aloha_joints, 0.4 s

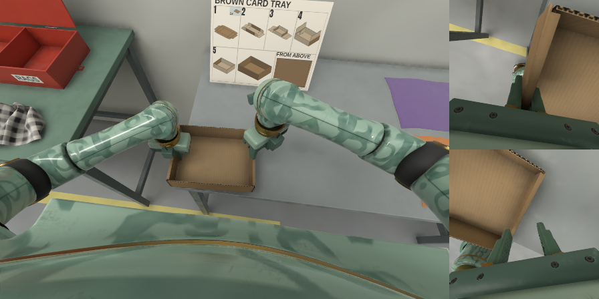R joints 55 22 -73 106 98 -124 76, 378 -65 898, -2 -1 -100, 68 -74 -1, 45. L joints 30 38 -55 108 79 -113 94, 366 199 813, 0 3 -100, 6 -100 -3, 9. Torso joints 385. Base. Head 7 63. Camera 113 8 1401, 45 5 -89, 12 -99 0
[0.530, 0.657, -0.956, 1.881, 1.371, -1.979, 1.640, 0.08, 0.953, 0.392, -1.271, 1.855, 1.715, -2.160, 1.323, 0.41, 0.385, 0.000, 0.000, 0.000, 0.120, 1.099]

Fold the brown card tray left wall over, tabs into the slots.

[0.567, 0.633, -0.945, 1.817, 1.373, -1.961, 1.566, 0.06, 0.920, 0.501, -1.209, 1.876, 1.705, -2.139, 0.928, 0.44, 0.385, 0.000, 0.000, 0.000, 0.120, 1.099]
